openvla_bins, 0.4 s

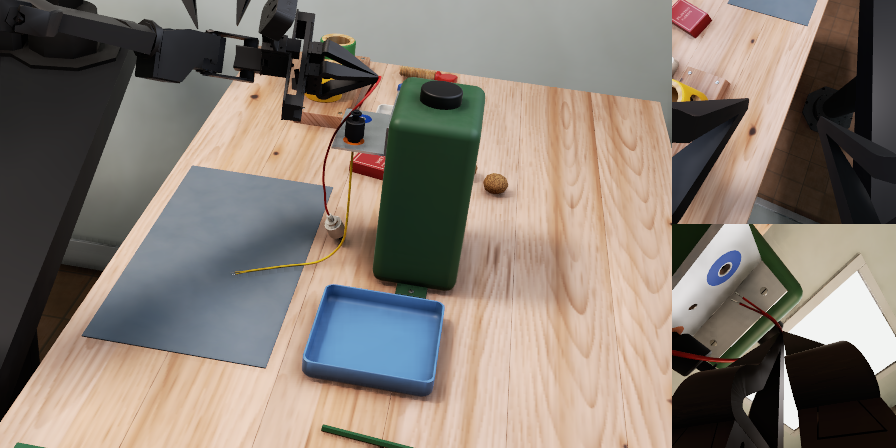R 42 -187 1281, 99 13 4, 9 -85 52, 1. L -198 -340 1698, 6 100 -8, -99 6 8, 66. Camera 743, 8 -85 -52

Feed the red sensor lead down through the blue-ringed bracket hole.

128 128 128 128 128 128 0 128 128 128 128 128 128 255
